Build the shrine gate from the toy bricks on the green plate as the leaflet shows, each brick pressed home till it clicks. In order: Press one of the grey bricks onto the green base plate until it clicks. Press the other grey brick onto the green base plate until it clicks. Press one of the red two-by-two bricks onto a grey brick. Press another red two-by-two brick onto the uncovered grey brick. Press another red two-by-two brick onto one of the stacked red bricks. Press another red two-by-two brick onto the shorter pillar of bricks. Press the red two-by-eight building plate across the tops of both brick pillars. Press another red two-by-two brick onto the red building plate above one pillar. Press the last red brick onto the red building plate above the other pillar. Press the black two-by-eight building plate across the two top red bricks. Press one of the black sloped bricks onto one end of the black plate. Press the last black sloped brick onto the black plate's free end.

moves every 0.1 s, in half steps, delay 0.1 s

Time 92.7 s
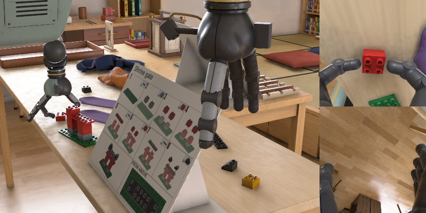C518 R522552402501600500542500591126t500425645i523574647m500574647r477574647e463444371 L413634626500600500599500514037t500529629i523399631m500475630r477399630e368502626

Lt500499500i500499499m500500501r500499500
Lt500498500i500501501m500504499r500501501
Lt500495498i500502502m500509496r500501500
Lt500489495i500504503m500518491r500504503
Lt500488495i500506505m500517492r500506505
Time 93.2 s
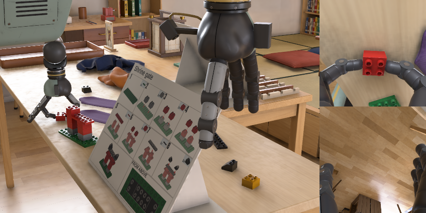C518 R522552402501600500542500591126t500425645i523574647m500574647r477574647e463444371 L413635626500600500599500514027t500525628i523401633m500480628r477401632e368502626

Lt500488495i500507505m500517492r500506505
Lt500488496i500507505r500506505
Li500506504m500518492r500506504
Li500507504r500504503
hold
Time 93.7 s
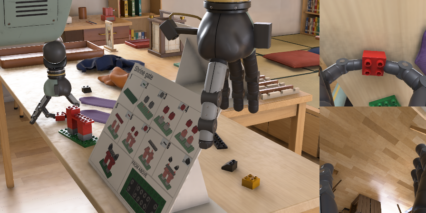C518 R522552402501600500542500591126t500425645i523574647m500574647r477574647e463444371 L413635626499600501599501514026t500523628i523407637m500480630r477409639e368502626

L501498498i500507504m500519490r500503502
L501490498i500507504r500501501
L499480497
L500468496499496497500i500507504
L504456491498492499500i500507504
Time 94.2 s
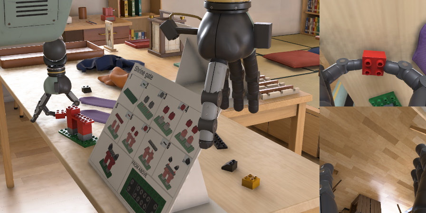C518 R522552402500600500542500591126t500425645i523574647m500574647r477574647e463444371 L413632625500600500599500514026t500523628i523415642m500480630r477411640e367501625

L511442476500486500500
L522430459500482500500
L538432434500478500500
L551440414499478502500
L557446404499480502500
